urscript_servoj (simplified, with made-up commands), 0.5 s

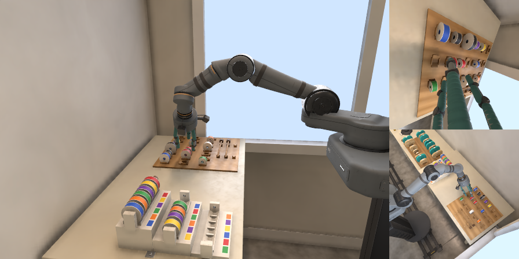R joints 34 -30 59 66 -54 62 -55, 697 -267 95, 11 -50 -86, 82 -44 36, 66. Torso joints 747. Base. Camera 435 857 556, 18 -93 -32, -98 -18 -3
servoj([0.5968, -0.5301, 1.0338, 1.1436, -0.9498, 1.0737, -0.9623])
rq_move(123)
set_torso([0.747])
set_base([0.000, 0.000, 0.0000])

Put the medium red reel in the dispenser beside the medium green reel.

servoj([0.6000, -0.5072, 1.0541, 1.1186, -0.9509, 1.0569, -0.9776])
set_base([0.000, 0.000, 0.0001])
